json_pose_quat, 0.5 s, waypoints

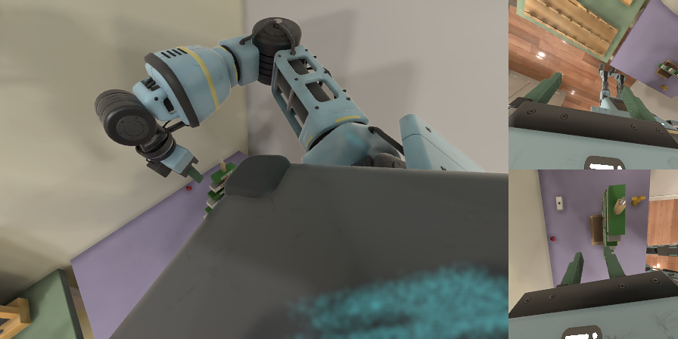R 408 -273 291, -4 -34 -94, -100 9 1, 38. L 372 345 609, 0 0 -100, 0 -100 0, 110. Base. Head -63 45. Camera 116 -72 621, 32 -63 -70, -89 -46 0
{"right": {"position": [0.408, -0.273, 0.291], "rotation": [0.130, 0.666, -0.726, 0.113], "gripper": 0.038}, "left": {"position": [0.372, 0.345, 0.609], "rotation": [0.001, 1.000, 0.001, 0.002], "gripper": 0.110}, "base": [0.000, 0.000, 0.000], "head": [-1.095, 0.783]}

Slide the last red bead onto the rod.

{"right": {"position": [0.543, -0.342, 0.159], "rotation": [0.121, 0.837, -0.492, 0.205]}, "left": {"position": [0.371, 0.344, 0.609]}}
